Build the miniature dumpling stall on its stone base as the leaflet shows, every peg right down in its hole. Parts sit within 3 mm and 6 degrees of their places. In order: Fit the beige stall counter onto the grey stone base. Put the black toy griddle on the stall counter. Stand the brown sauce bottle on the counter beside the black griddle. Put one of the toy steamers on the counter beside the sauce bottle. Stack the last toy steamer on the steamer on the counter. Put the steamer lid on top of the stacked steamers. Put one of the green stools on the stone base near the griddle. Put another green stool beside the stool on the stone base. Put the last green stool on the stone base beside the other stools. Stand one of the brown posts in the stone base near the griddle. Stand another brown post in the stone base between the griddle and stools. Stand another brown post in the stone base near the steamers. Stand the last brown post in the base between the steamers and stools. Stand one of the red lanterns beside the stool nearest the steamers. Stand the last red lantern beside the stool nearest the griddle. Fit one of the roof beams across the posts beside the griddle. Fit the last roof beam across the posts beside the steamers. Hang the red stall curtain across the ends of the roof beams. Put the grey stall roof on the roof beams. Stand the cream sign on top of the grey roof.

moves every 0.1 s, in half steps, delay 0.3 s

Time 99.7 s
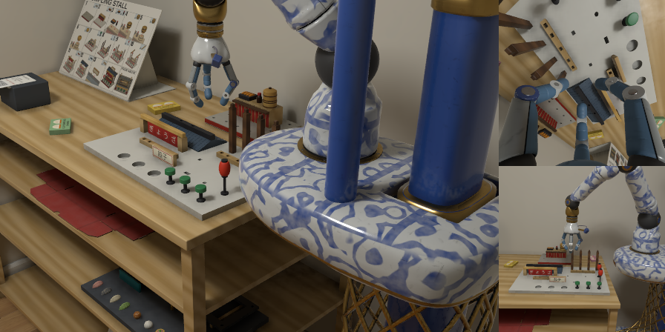C526 R473620589499600501405499532046t500469647i527516647m474515646e486510523

R448546419e482520457
R452556428e476526465
R463568445e469534482
R477574463e466538496
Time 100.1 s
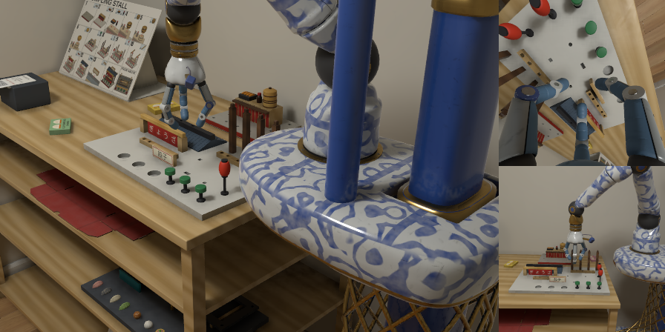C526 R462626573500600501405499532046t500469647i527516647m474515646e484512513

R487560482
R497542494
R500520500
hold
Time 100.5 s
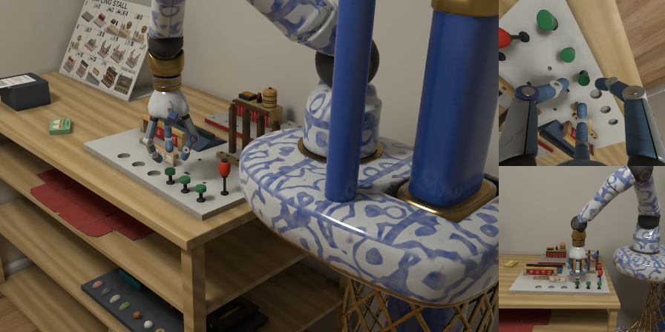C526 R455641561500600501405500532046t500469647i527516647m474515646e477519508

R500498500500500500500
hold
hold
R501508503
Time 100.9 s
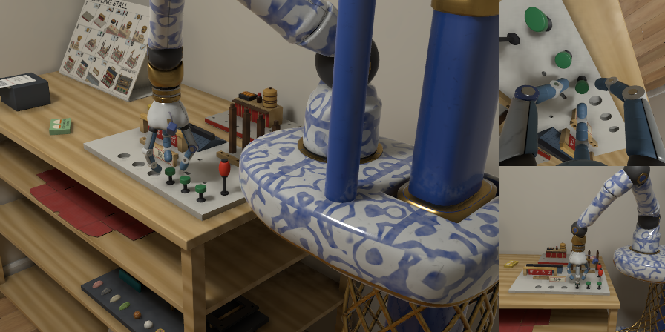C526 R455645561500600501405499532046t500469647i527516647m474515646e474522509

R499518502
R499520502
R500518500
R501512498
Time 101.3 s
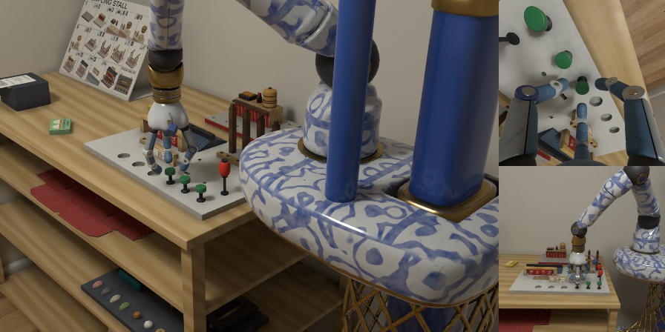C526 R455646561500600501405500532046t500469647i527516647m474515646e474522510

R500504500
hold
hold
Rt500503500i497498500m502499501
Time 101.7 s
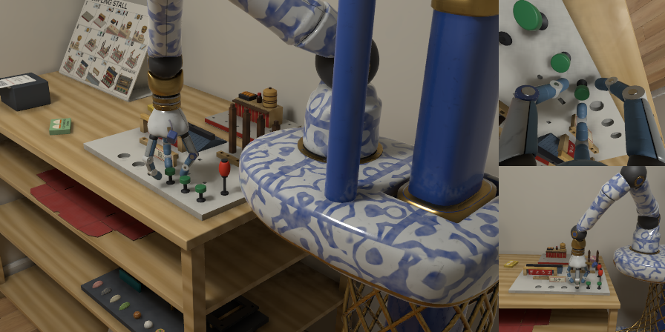C526 R455650561500600501405500532046t500469647i527516647m474515646e472525511

Rt500505500i495497500m503498501
Rt500505500i495497500m504498500
Rt500505500i495497500m505497500
Rt500505500i495497500m505497500
Rt500505500i495497500m505497500
Rt500505500i495497500m505497500
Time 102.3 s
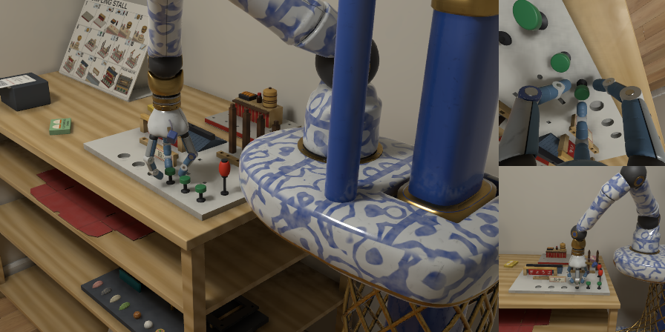C526 R455650561500600501405500532038t500473647i523514647m476514647e472525511

Rt500505500i495497500m505497500
Rt500505500i495497500m505497500
Rt500505500i494497500m505497500
Rt500503499i495497498m504498498
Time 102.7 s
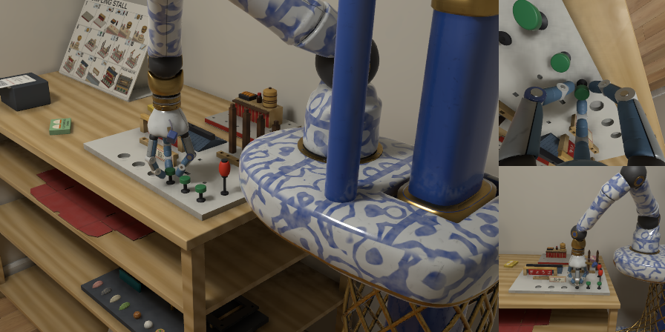C526 R455650561500600501405500532023t500480647i517510647m482510647e472525511

Rt500506497i491495495m508495495
Rt500508496i489493493m511494494
Rt500508496
Ri490494494m510495495
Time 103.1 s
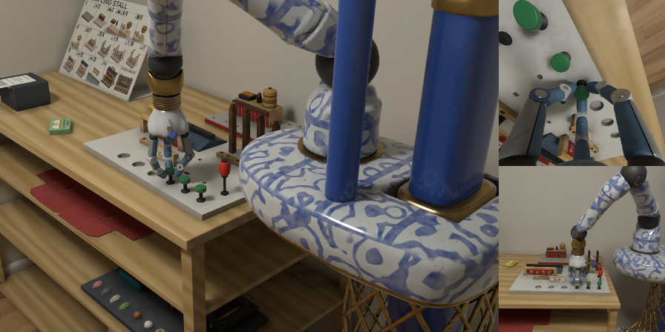C526 R455649561500600501405500532019t500482647i515509648m484509648e472525511

hold
hold
R500490500
R500478500
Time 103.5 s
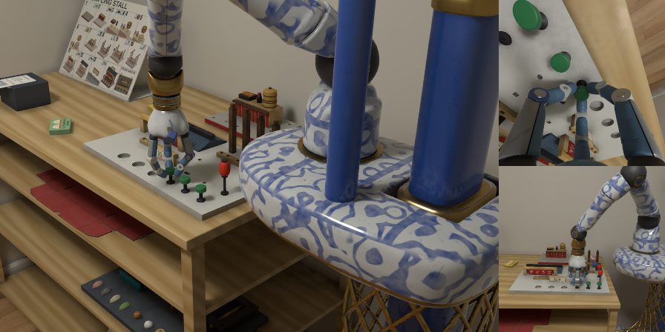C526 R455650561500600501405500532018t500483647i514508647m485509647e472525511

R502466501
R503454504
R506438519e525472491
R513428540e524472501
